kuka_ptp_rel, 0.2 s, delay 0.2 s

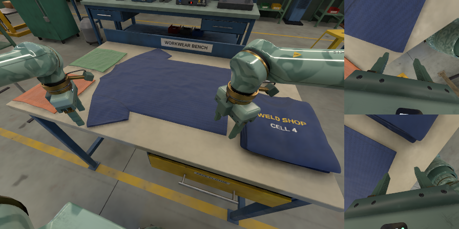R joints 116 19 -105 98 -106 93 -83, 487 -49 918, -1 0 -100, -76 -65 1, 67. L joints -8 88 18 117 122 -108 12, 390 451 890, -1 0 -100, -76 -66 1, 67. Torso joints 240. Base. Head 19 49. Camera 183 25 1272, 62 21 -75, 32 -95 0

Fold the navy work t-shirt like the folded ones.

R: PTP_REL {A1 -1.37, A2 -0.44, A3 -0.10, A4 -2.88, A5 -0.53, A6 0.06, A7 5.29}
R: GRIP(57.8)
L: PTP_REL {A1 -3.36, A2 2.93, A3 0.49, A4 -1.21, A5 -1.04, A6 5.07, A7 -9.85}
L: GRIP(57.8)
